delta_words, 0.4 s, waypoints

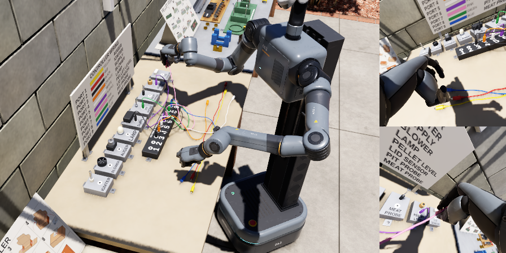R -85 1150 1775, -9 96 27, -80 -24 56, 2, tips 17 35 124, 24 54 126, 6 54 125, -14 42 56. L 35 1252 1184, 0 97 25, 100 1 -4, 10, tips 17 -28 108, 26 -65 109, 6 -44 75, -13 -40 67. Base. Camera 1361, 2 66 75, 100 -3 0

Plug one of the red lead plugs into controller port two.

R left 19 down 15 away 83 tipnear 7 cw 20 close 2t502520493i499488496m500490495r500499500 L right 6 down 52 near 11 tipnear 11 ccw 3 open 1t500500500i500500500m500500500r500500500 B500500500
